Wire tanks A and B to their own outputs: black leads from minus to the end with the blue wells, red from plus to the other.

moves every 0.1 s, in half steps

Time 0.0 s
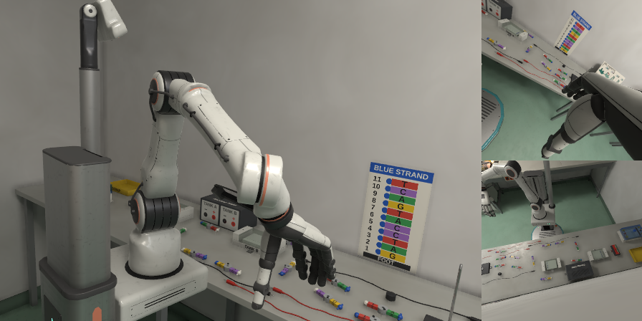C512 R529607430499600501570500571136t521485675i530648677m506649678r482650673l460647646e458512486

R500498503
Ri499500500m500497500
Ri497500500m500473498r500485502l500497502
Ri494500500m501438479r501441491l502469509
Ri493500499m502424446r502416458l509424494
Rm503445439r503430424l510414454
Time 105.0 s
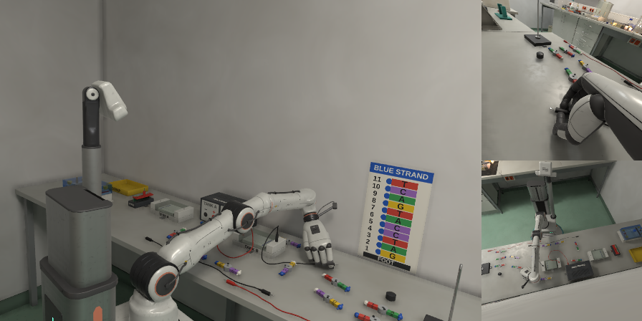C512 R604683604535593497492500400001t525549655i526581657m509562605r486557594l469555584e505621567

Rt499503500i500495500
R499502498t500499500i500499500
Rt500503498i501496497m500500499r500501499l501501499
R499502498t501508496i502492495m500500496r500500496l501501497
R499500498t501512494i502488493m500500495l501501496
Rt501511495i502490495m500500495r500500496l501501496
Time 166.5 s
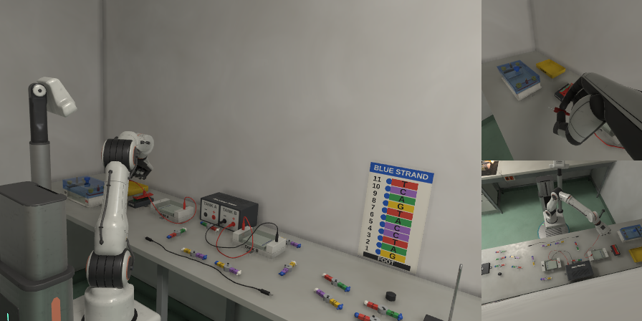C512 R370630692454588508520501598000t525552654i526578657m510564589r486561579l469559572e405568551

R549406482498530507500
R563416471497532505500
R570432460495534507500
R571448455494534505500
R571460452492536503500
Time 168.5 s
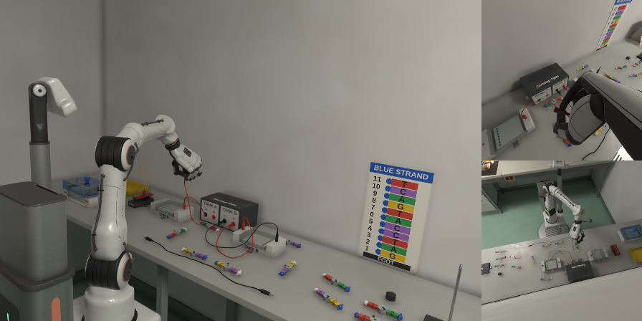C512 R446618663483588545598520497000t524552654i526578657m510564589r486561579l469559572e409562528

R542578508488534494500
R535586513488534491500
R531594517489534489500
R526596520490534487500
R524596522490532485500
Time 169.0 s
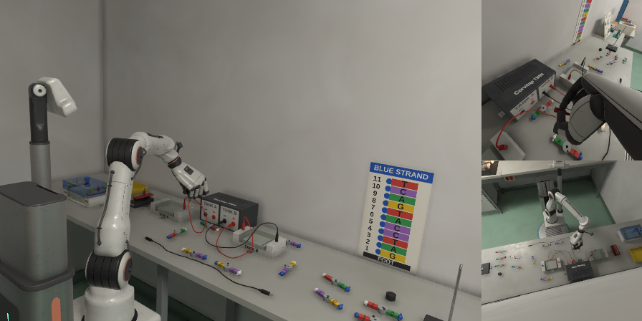C512 R457642668505592538593510464000t524552654i526578657m510564589r486561579l469559572e411567546

R522598521492532481500
R522600521496530478500
R522592521498528478500
R517572515501520482500
R510548510500512484500
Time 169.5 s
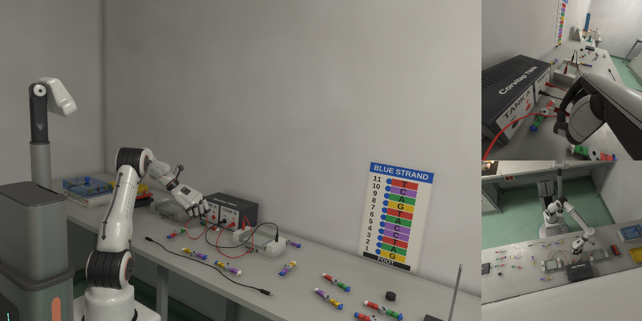C512 R463666673531590531581492442000t524552654i526578657m510564589r486561579l469559572e410578569

R504522502501506492500
Rt502508496i502491495
R500498497t502507497i502492496
Rt502505498i501494497
hold
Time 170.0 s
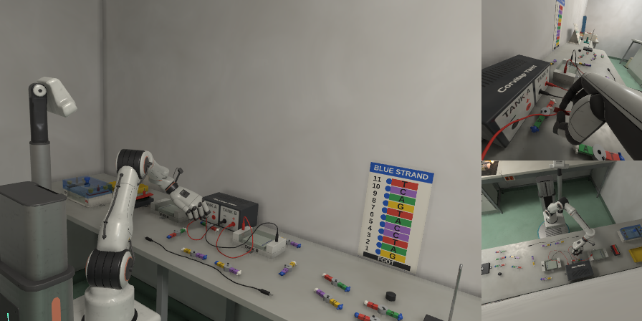C512 R464667673534589531580490441000t525551655i526578657m510564589r486561579l469559572e410580572

hold
hold
R508506507
R515518516498502501500
R523528526497502502500
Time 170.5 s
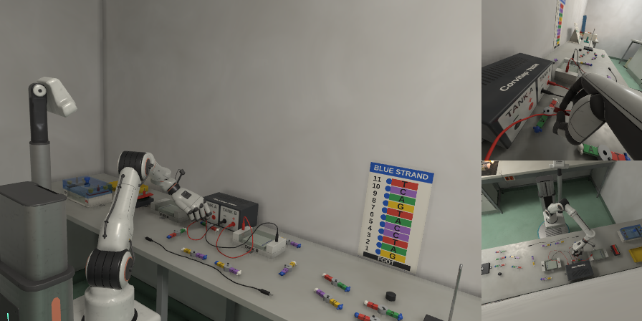C512 R466670676533590530580490440000t525551655i526578657m510564589r486561579l469559572e410583575

R526530530497500502500t501506497
R528522529t501508497i501492496
R525514529498500501500t501509496i502491495
R516504520t501510495i502490494
R511500511t501509496i502490495
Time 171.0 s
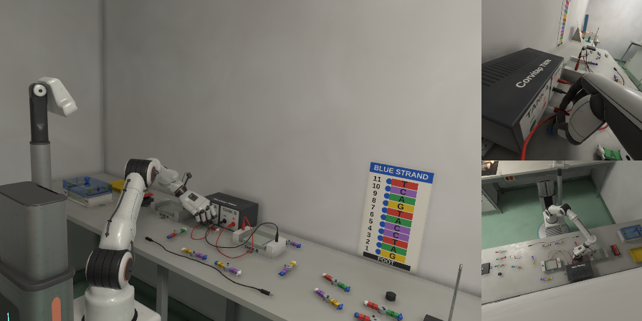C512 R472675684532591527580490440000t525552654i526578657m510564589r486561579l469559572e413591584

R505496503t500508497i501492496
Rt500506498i501494497
hold
Ri501493497
R502498499
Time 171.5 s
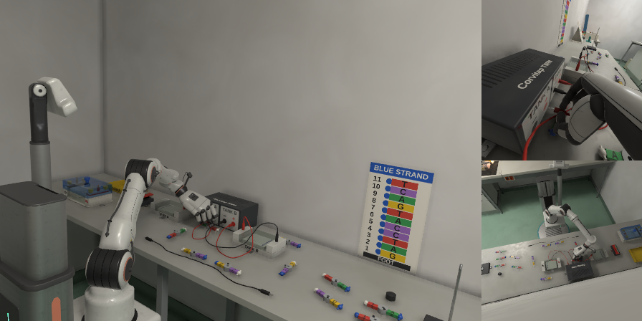C512 R472675684532591528580490440000t524551655i526578657m510564589r486561579l469559572e414592584

R503496500
R504496505
R504496505
R504498505
R504496502
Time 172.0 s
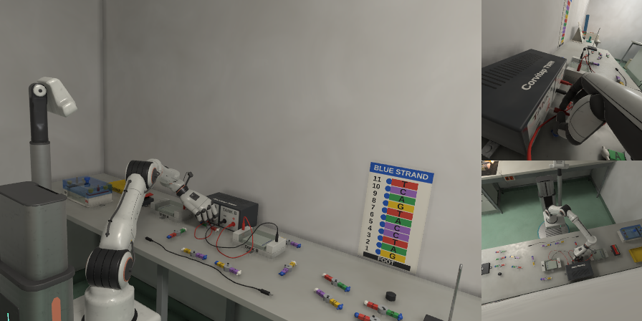C512 R473675686532591527580490440000t524551655i526578657m510564589r486561579l469559572e414593585

R503496500
R503496500
R504498502
R504498502
R501498502
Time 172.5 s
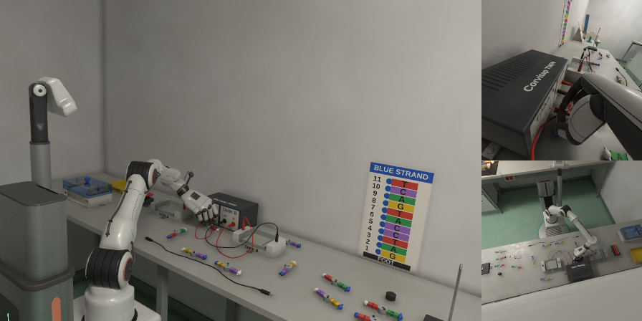C512 R474675687532591528580490440000t524551655i526578657m510564589r486561579l469559572e414594586

R500498497t502508496i502491495
hold
hold
hold
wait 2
R499496498498500501500t501511495i502489494m500500501l500500501
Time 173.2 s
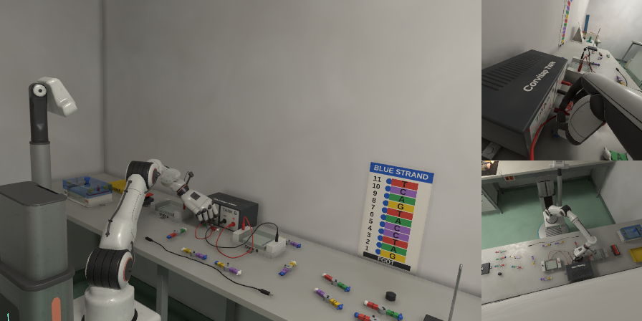C512 R474675686532591527580490440000t524551654i526577657m510564589r486561579l469559572e414594586

R498496501495504504500t502515494i503486492
R500494503492508506500t502515493i503485491
R501494504491508507500t502517491i502482489l501500500
R501494504492506506500t503520489i501479486
R501496504t504523487i500476484m500500499
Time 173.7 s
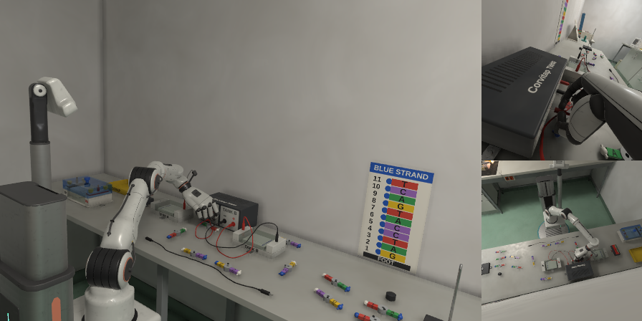C512 R474674687529594519576489436000t523553654i527578658m510564590r486561579l469559572e416600590

R502498503t505526485i503474482
R504498502t506529483i506471479
R505498503t506531482i506470478
R508498507500500500500
R509498508500502500500
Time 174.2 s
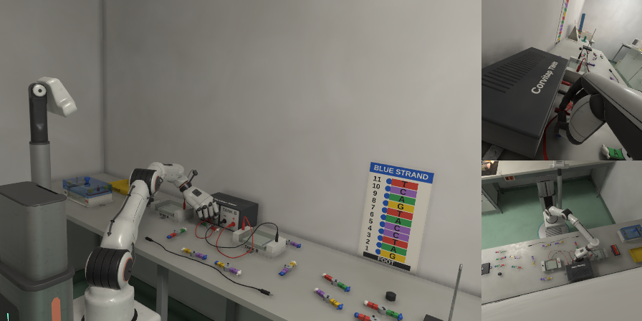C512 R474674688529594519576489436000t522553655i526578658m510564589r486561579l469559572e416602592

R509498508500504500500
R509498508500504500500
R510498510500504500500
R511500511502502499500
R513498513502502499500
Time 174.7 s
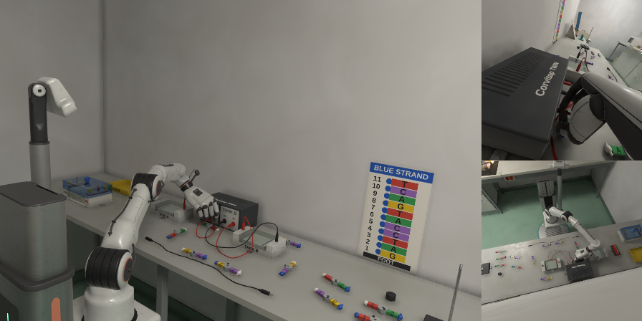C512 R475674690530594518573490433000t519554654i526578658m510564589r486561579l469559572e417607595

R515498513500502500500
R514498512500502500500
R514498512502502499500
hold
hold
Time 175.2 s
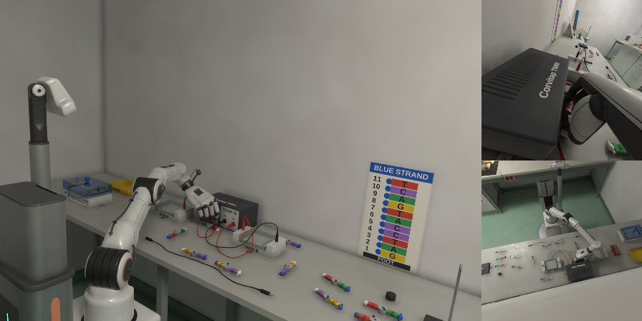C512 R476674691530594518571490431000t517555653i526579658m510564589r486561579l469559572e417612597

R504498502i507469477
R498498497t510522487i505475482m500499503r500500502l501499502
R496498495t508506496i502493493m499498509r500499505l501498505
R498496497t506491501i499509498m499500511r500497512l501498507
R499492498t505488502i498512499m499501510l501497509
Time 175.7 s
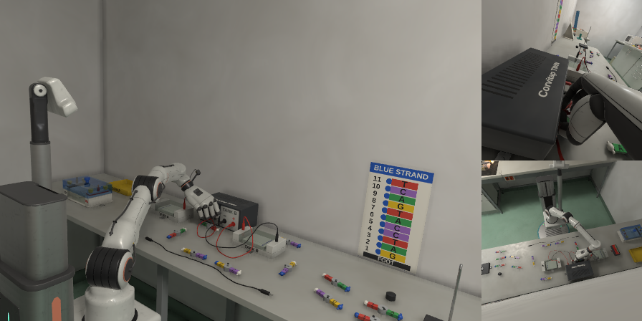C512 R476674691530594518572490431000t523551653i526583656m509563599r486558588l469557578e417610596

R499488496t503487503i497512500m500500508
R497478492505500496500t501492501i498506501r500500503
R491464489511498491500r500499502l500500502
R485442481514496492500i500499500m500500501
R481424472513492495500t500502500m500500501
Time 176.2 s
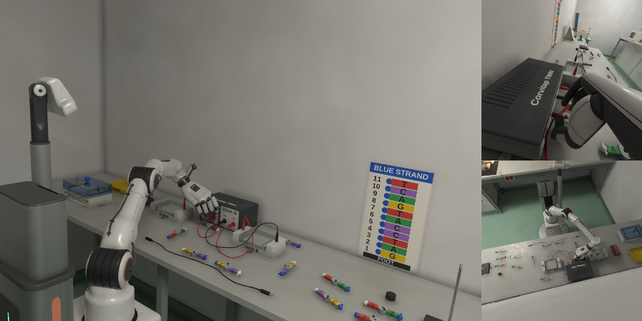C512 R473664689535590526573491432015t525540655i524591657m509562605r486557594l469555584e415600590

R472414461510490503500
R466416450503488508500
R457426442499486508500
R448442434496484508500
R439454428495482509500
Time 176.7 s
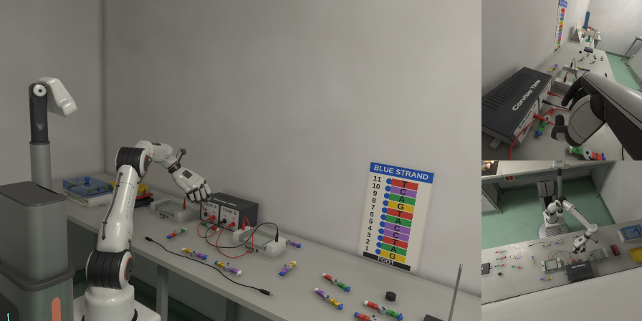C512 R461645674525591532582498443013t525542655i524591657m509562605r486557594l469555584e410578568

R437464425495480509500
R435482424492480509500
R434498422492480509500
R432512426489480509500
R435522429486480508500
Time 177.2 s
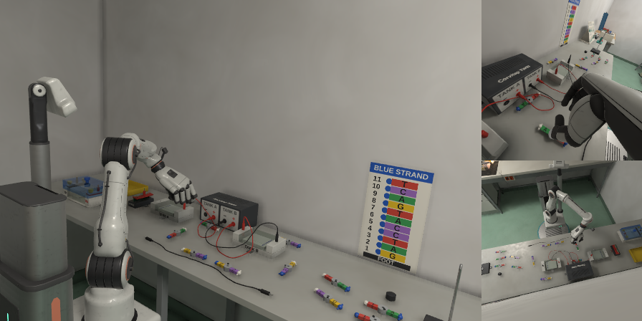C512 R442644654512595530592501461013t525542655i524591657m509562605r486557594l469555584e407566543

R437536432485480510500
R438544434485478510500
R440548436485478510500
R443548440486478508500
R457540455491474505500
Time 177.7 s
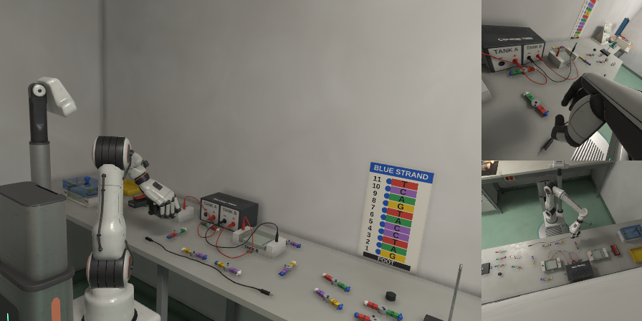C512 R424657636500598519598503481013t525542655i524591657m509562605r486557594l469555584e406563529

R473528468497470502500
R486516478504468502500
R490510485506466501500
R490508485508466501500
R490508487510466500500
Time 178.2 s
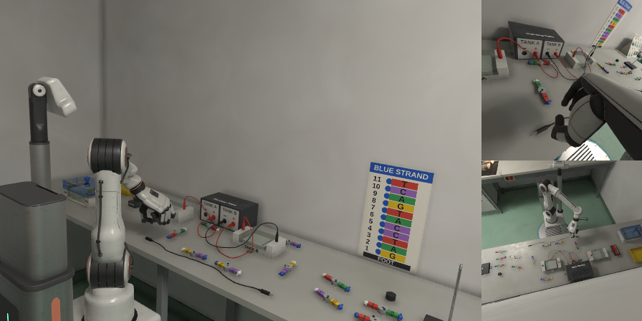C512 R420662632494597522599504513013t525542655i524591657m509562605r486557594l469555584e408562515

R490510485513466500500
R490512485513466500500
R489512483513468500500
R489512486512470503500
R491508489510476503500
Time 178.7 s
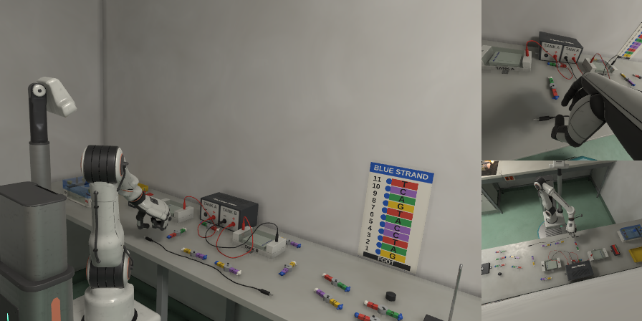C512 R416665628485594529590501544013t525542655i524591657m509562605r486557594l469555584e410564498

R495504491508482501500
R498502494
hold
hold
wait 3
R503500500
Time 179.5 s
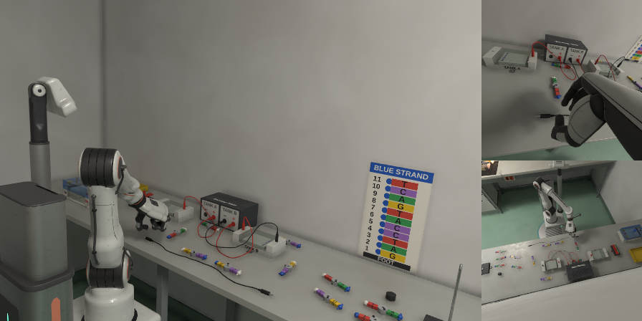C512 R415666627483594531588500548013t525542655i524591657m509562605r486557594l469555584e411565494

hold
hold
hold
R495510509
R488522520
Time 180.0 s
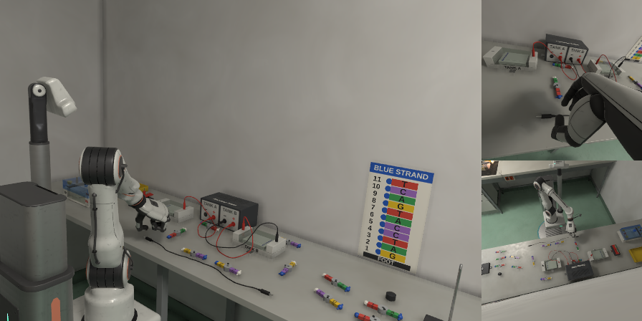C512 R414667629483594531588500548013t525542655i524591657m509562605r486557594l469555584e410565496

R484536528
R483542531503498500500
R486546524
R490542513
R495534507
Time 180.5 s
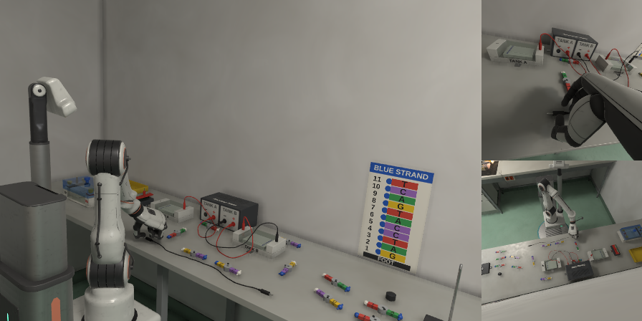C512 R410679635483593531587500549013t525542655i524591657m509562605r486557594l469555584e409562510

R501522502
hold
R502502499
hold
hold
hold
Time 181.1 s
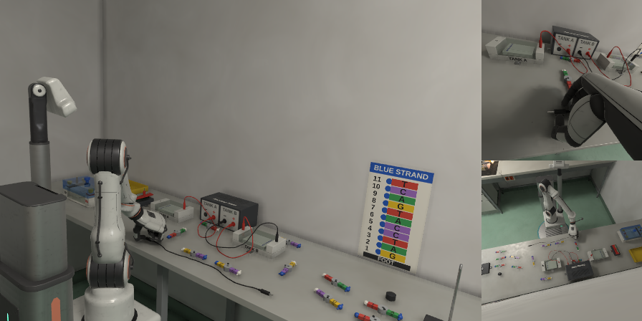C512 R410681636482593532587500549013t525542655i524591657m509562605r486557594l469555584e408562513

R502502499
R502506499
R502510499
R502510499
R502510499
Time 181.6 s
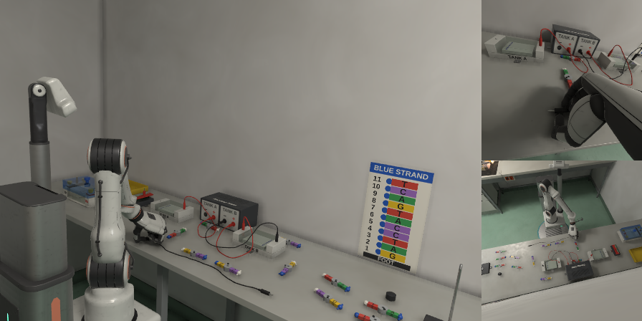C512 R411683636482593532587500549013t525543655i524591656m509562605r486557594l469555584e408562514

R502498499t499499500
Rt500502499i501497499m500500499r500500499l501500499
Rt500506497i501493497m500500495r500500496l501501496
Rt501509496i502490496
Rt501508497m500500495r500500496l501501496
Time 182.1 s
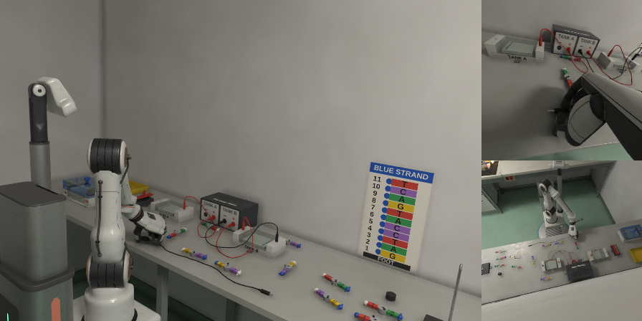C512 R411683636482593532587500549002t525549652i526583653m509562600r486557590l470556581e408562514

Rt500505499i500497499m500500496r500500496l501501497
Ri500498500m500500496r500500496l501501497
Rt499498502i499501502m500500496r500501496l500501497
Rt499495503i499503503m500500496r500501496l500501497
R499500498t500499502i500500502m500501498r499502498
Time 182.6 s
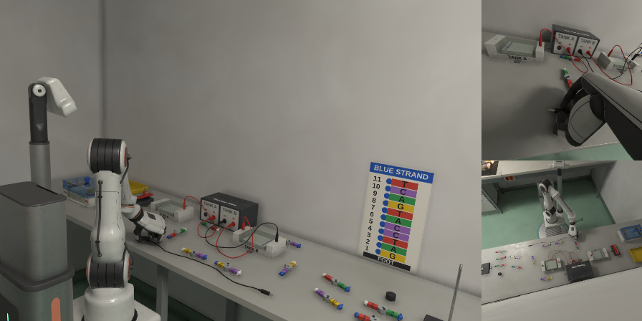C512 R411683636482593532587500549003t524549653i526584655m509562594r486558584l470558576e408562514

R499502498t500504500i500496500m500501499r499502499
Rt500504501i500498501m500500512r500499510l500497509
Rt500500501
Rt500502499i500498499m500500508r500499507l501498506
R502502499t501507497i502493496m500500497r500501498l501501498
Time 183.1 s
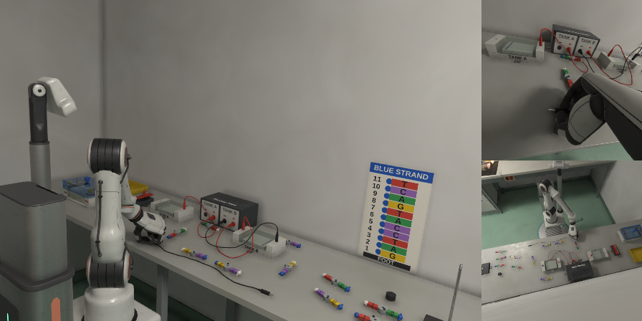C512 R410683636482593532587500549000t525552654i526582656m509562604r486557593l470555584e408562514

Rt501509496i502491495r500500496
Rt500507497i501493497m500500495r500500496l501501496
Rt501508497i501493497m500500495r500500496l501501496
Rt500508497r500500496
R502502499t501510496i502491496m500500496r500501496l500501497
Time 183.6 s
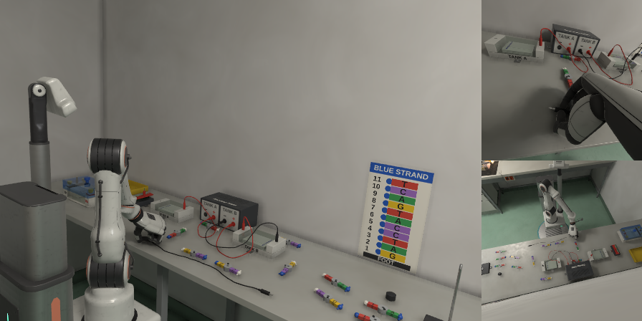C512 R410683636482593532587500549000t525553654i526580655m509562596r486557586l470557577e408562515

Rt501511495i502490495m500500496r499501496l500501497
Rm500500496r499501496l500501497
R502500499t500511495i501489495m500500496r499501496l500501497
Rm500501497
hold
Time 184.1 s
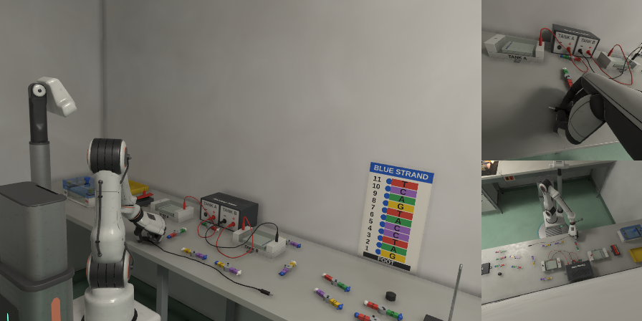C512 R410683636482593532587500549000t525553654i526580656m509563590r486558581l469559573e408562514

Rm500502498r500502499l500501499
hold
R502498499
R500490500r500502499
R500476500
R495452504502498499500
R487432510502492496500
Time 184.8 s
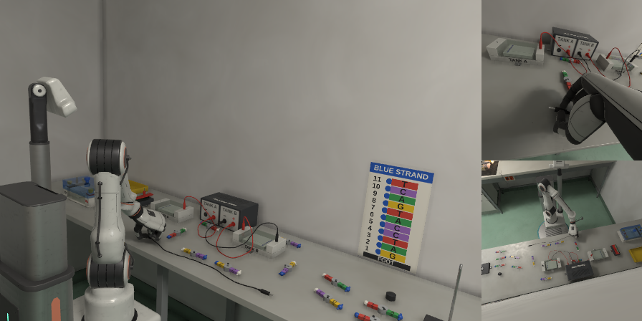C512 R410678636483593532587499550000t525553654i526580656m509564589r486561579l469560572e409562511

R474420518505484491500
R461414531509474485500
R453414537509470483500
R450410539509470483500
R448408538509470483500
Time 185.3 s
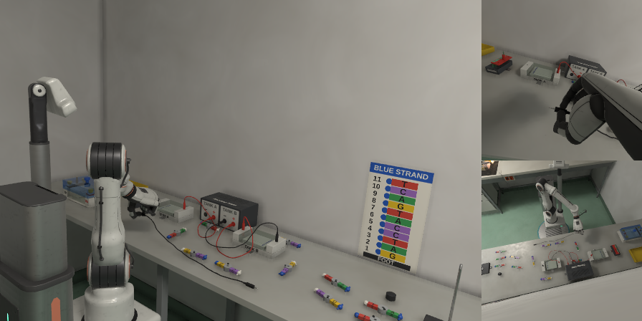C512 R399655645488593535572484567000t525553654i526580656m509564589r486561579l469560572e411563504

R448412538511472481500
R448414538511472481500
R447414539511472481500
R446414537510474480500
R444414536510476480500
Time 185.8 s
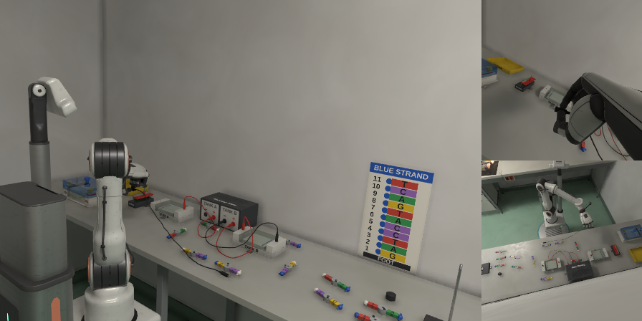C512 R385631656497591540547466581000t525553654i526580656m509564589r486561579l469560572e412563507

R444414539511478481500
R444420539511478481500
R441418538511478479500
R443416537511480479500
R443420537512480480500
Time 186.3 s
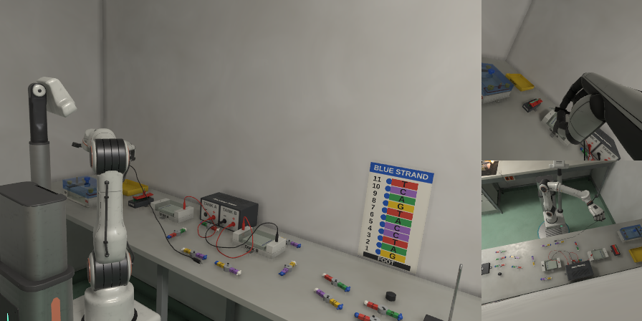C512 R369608668507587548521452585000t525553654i526580656m509564589r486561579l469560572e409562515

R445420540512482480500
R451422548512486480500
R461422561513488477500
R487440574510494477500
R516460586507500477500
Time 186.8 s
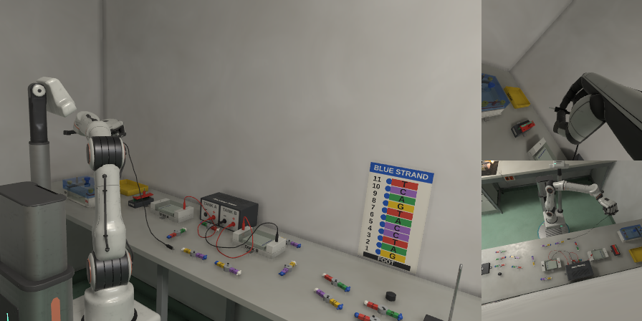C512 R358587684519580556499443582000t525553654i526580656m509564589r486561579l469560572e401563529

R543484591505504474500
R561504584502506473500
R572522579499508470500
R575532573497508470500
R573544567494508469500
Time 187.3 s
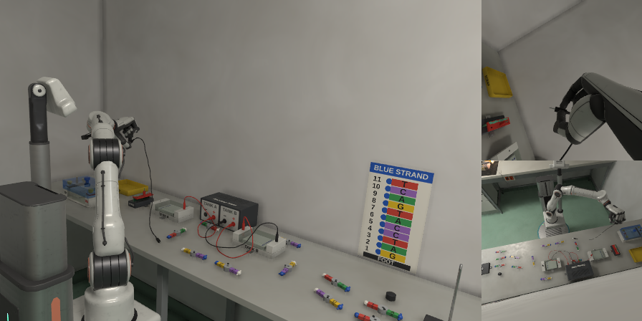C512 R372588705540574554489446583000t525553654i526580656m509564589r486561579l469560572e395568549

R573552565490508467500
R568562561488506469500
R564572556485504468500
R557580550484502467500
R552584543483500468500
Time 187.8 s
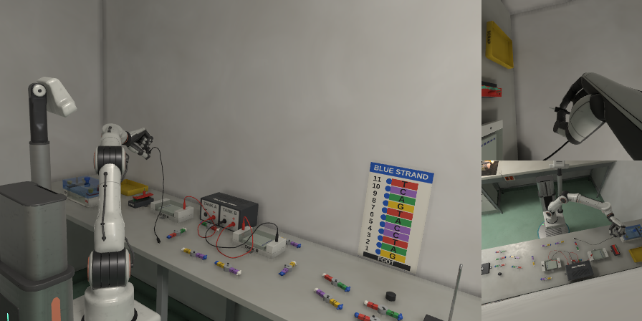C512 R393606722566563541478464591000t525553654i526580656m509564589r486561579l469560572e392578567

R544588537481500469500
R539590530479498470500
R534596527479496470500
R530594525479496470500
R523580520480496475500
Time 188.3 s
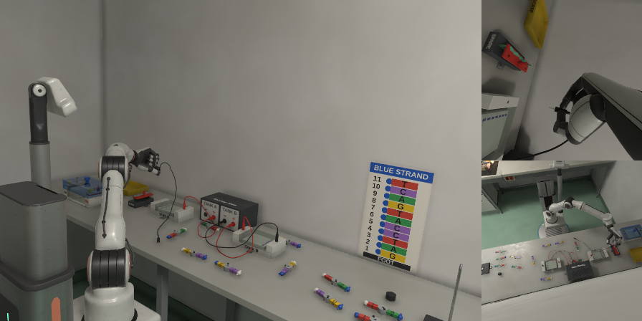C512 R403631731582549531469492595000t525553654i526580656m509564589r486561579l469560572e391590581

R518554514486498483500
R511528504494498492500
hold
hold
R500496497500500500500
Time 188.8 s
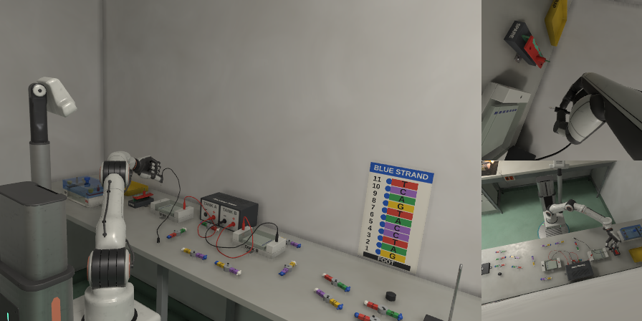C512 R406639733585544529468500595000t525553654i526580656m509564589r486561579l469560572e390594584

hold
R500502497
R499514496
R498532497
R496548495502500499500
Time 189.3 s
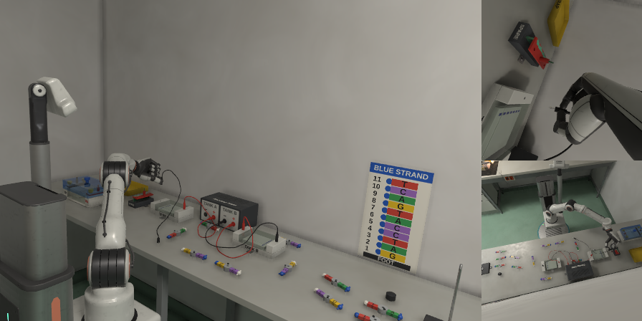C512 R406643733585544529468501595000t525553654i526580656m509564589r486561579l469560572e390595585

R496556495
R496552495
R499544496
R500528497
R500514497
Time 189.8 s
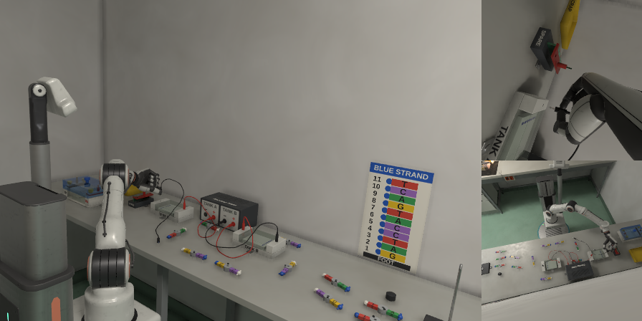C512 R405656733585543529468501595000t525553654i526580656m509564589r486561579l469560572e389598586

R500502497
hold
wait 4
R502494496
hold
R500496497
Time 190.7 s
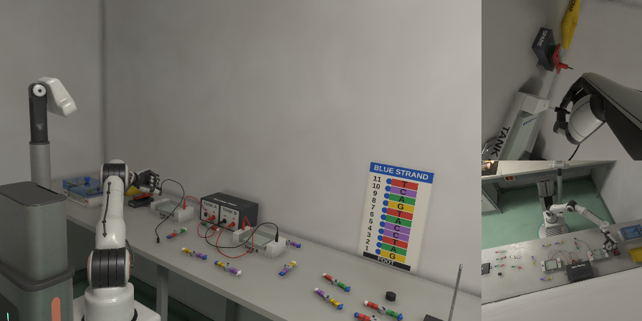C512 R405657733585544529468500595000t525553654i526580656m509564589r486561579l469560572e389597586

hold
hold
R500500497
R502504499
R503508500
R504506502
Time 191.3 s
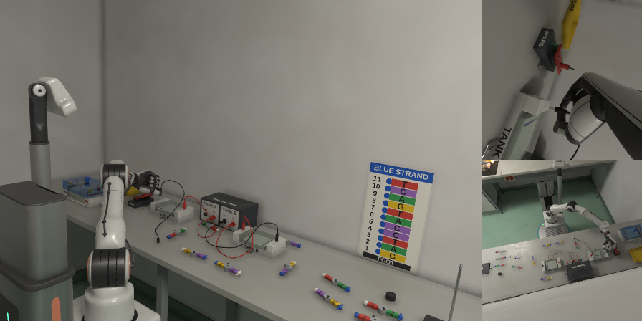C512 R405658733585544529468500595000t525553654i526580656m509564589r486561579l469560572e389598587

R503506500
R503506500
R503506500
R502504499
R500502497
